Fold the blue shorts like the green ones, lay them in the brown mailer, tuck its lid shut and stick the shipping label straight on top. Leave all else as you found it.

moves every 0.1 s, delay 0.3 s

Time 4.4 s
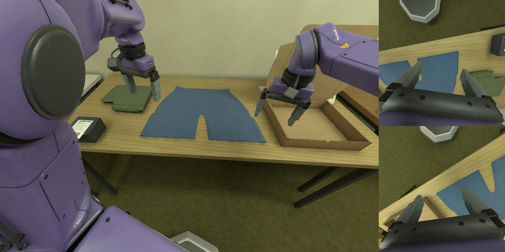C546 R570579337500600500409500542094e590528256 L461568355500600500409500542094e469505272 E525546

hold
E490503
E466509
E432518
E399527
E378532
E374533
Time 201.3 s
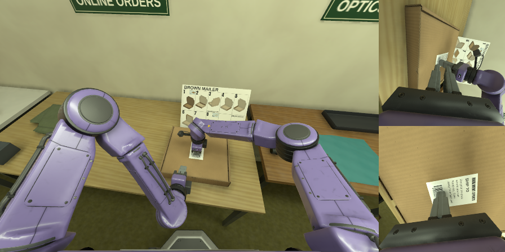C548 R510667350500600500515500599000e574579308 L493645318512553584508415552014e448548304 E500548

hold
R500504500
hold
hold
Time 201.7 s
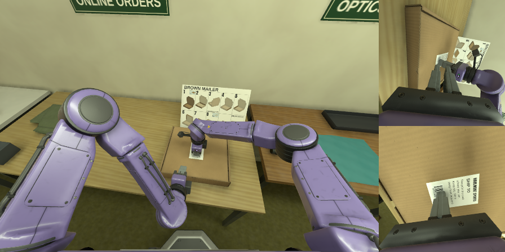C548 R510668351500600501515499599000e574579308 L493645319512553584508415552014e448548304 E500548

R500501500
R500498499
R499496494
R498496489
R498498488
R499501491
R500503495
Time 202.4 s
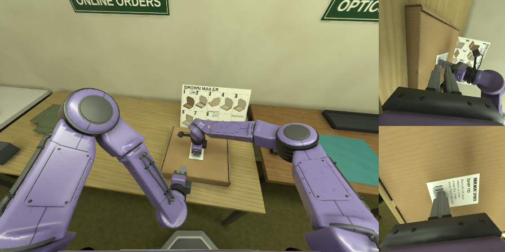C548 R510667349500600500515500599000e575578307 L493645318512553584508415552014e448548304 E500548

R500505498
R500505500
R500504500
hold
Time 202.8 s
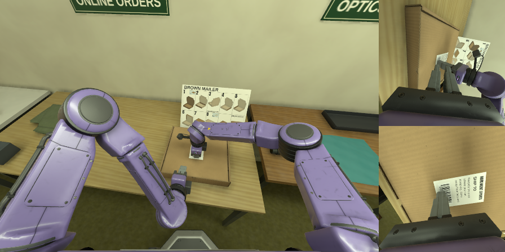C548 R509667346500600500515500599000e576578307 L493645318512553584508415552014e448548304 E500548

hold
hold
R500499500
R500493500
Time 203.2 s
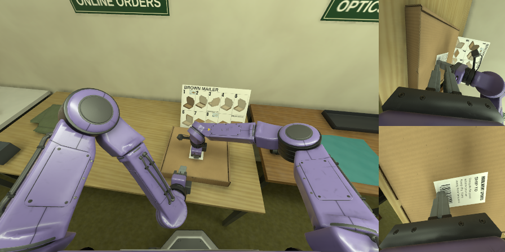C548 R509668346500600500515499599000e575579308 L493645319512553584508415552014e448548304 E500548

R500484500499499500500
R500476500
R500477499
R499482499
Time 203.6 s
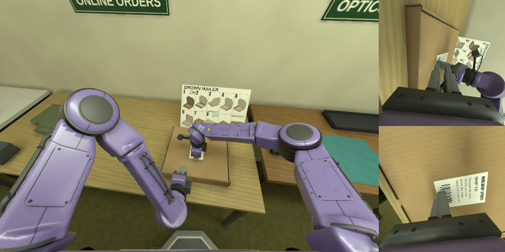C548 R509665346500600500515500599000e576577307 L493645318512553584508415552014e448548304 E500548

R499490500
hold
hold
hold
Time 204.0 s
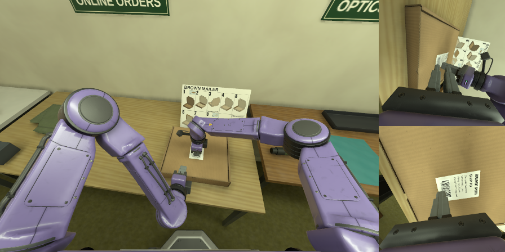C548 R509658346500600500514500599000e577573307 L493645318512553584508415552014e448548304 E500548

R503492499500500500540 L496497500499500500540
R507483497500500501540 L491493501498500500540
R512472495500500501540 L483488502496499500540
R518465493500500500540 L477485504495499500540e467477492
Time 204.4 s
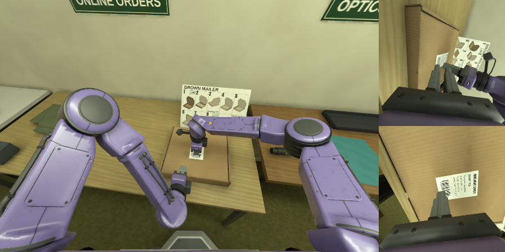C548 R510657346500600500514500599019e577573307 L492644318512554584508416553031e447548304 E500548

R525464489500500500540 L471483504495500500539e464471486
R528469488500499500521 L475487504496500500500e470475486
R522481490 L485493502
L495498501
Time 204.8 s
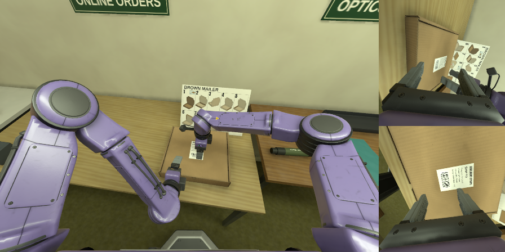C548 R517645343499600500514500599094e586566304 L484639320512558580508419558094e436540301 E500548

hold
hold
hold
hold
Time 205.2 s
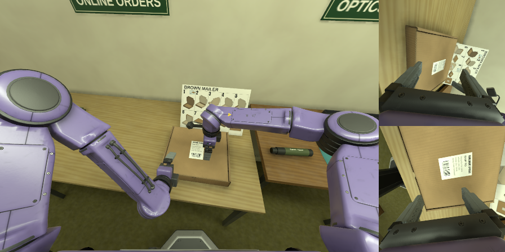C548 R521641341499600500513500599094e591562302 L481638320511559580508420559094e431537299 E500548

hold
hold
L501500500
hold
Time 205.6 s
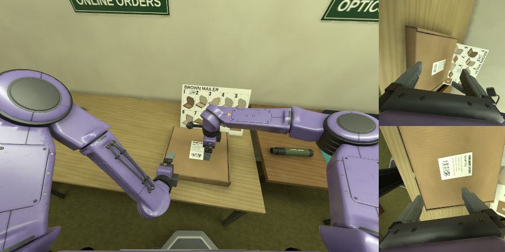C548 R521641341499600500513500599094e591562302 L481638320511559580508420559094e432537299 E500548

hold
hold
B497500500
B487500500
B472500500
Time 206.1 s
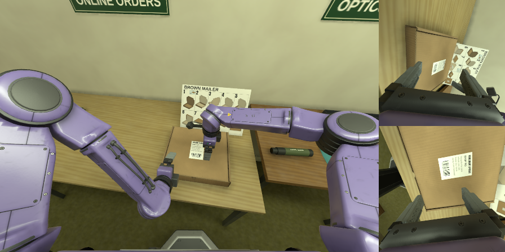C548 R521641341499600500513500599094e591562302 L482638320511559580508420559094e432537299 E500548

B458500500
B448500500
L500497494 B441500500
B438500500
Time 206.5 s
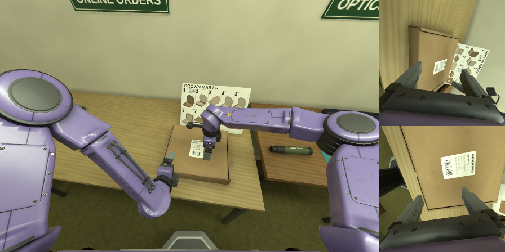C549 R521642340499600499513501599094e591562299 L482638319511560579508420559094e432537297 E500548

B440500500
B446500500
B455500500
B466500500
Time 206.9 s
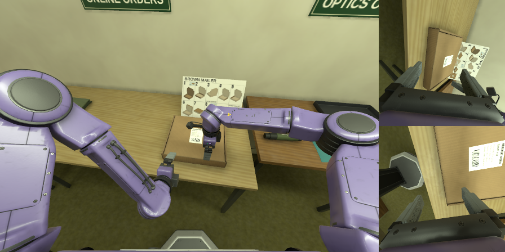C548 R521641341499600500513500599094e591563302 L482638320511559580508419559094e432537300 E500548

B480500499
hold
hold
hold
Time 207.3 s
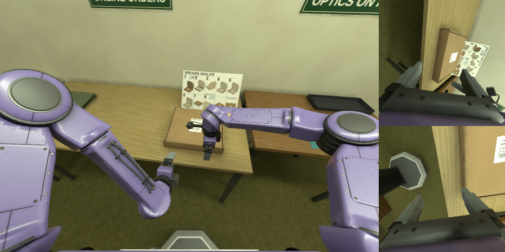C548 R521641342499600500513500599094e591563303 L482637321511559580508419558094e432537300 E500548

hold
hold
hold
hold
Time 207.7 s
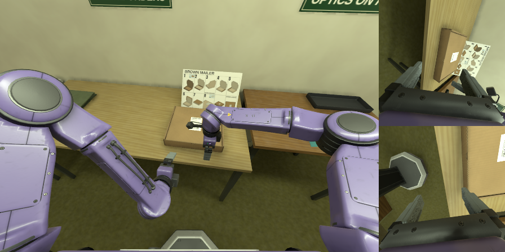C548 R521641341499600500513501599094e591562301 L482638320511560579508420559094e432537298 E500548

hold
hold
hold
hold
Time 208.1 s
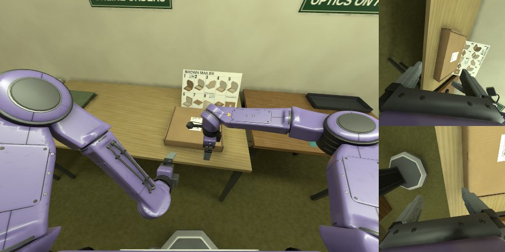C548 R521641341499600500513500599094e591562302 L482638320511559580508420559094e432537299 E500548

hold
hold
hold
hold
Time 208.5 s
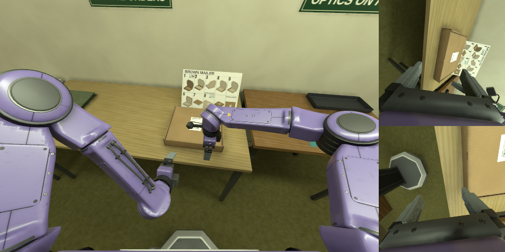C548 R521641341499600500513500599094e591562302 L482638320511559580508420559094e432537299 E500548

hold
hold
hold
hold
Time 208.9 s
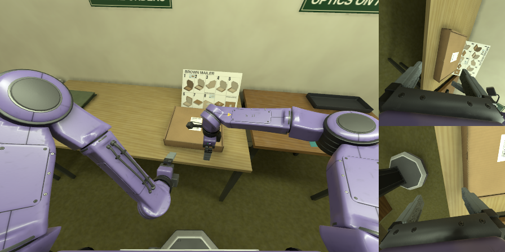C548 R521641341499600500513500599094e591562302 L482638320511559580508420559094e432537299 E500548

hold
hold
hold
hold
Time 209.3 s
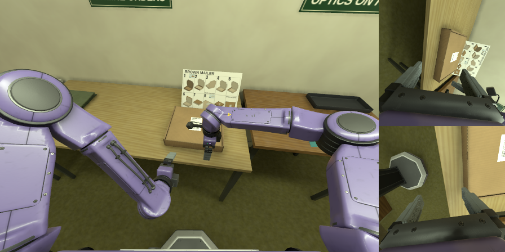C548 R521641341499600500513500599094e591562302 L482638320511559580508420559094e432537299 E500548

done
